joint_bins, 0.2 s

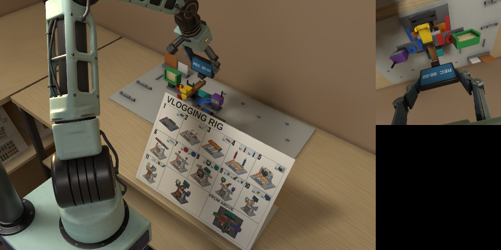R joints -53 39 -51 95 40 35 -12, 655 155 256, 47 0 -88, 0 100 0, 91. Torso joints 420. Base. Camera -197 -388 912, 60 41 -69, 61 -79 5

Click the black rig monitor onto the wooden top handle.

130 130 132 130 130 124 126 151 128 128 128 128
